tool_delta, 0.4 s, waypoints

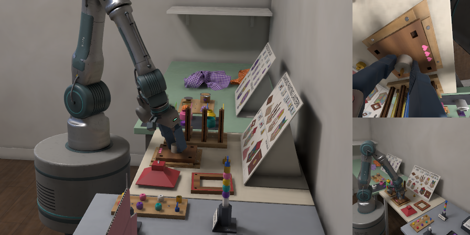R -3 598 1566, 28 93 26, -67 0 74, 36. Base. Camera 637, 0 30 95, 100 -1 0

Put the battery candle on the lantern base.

R500500500501500500512 B500500500
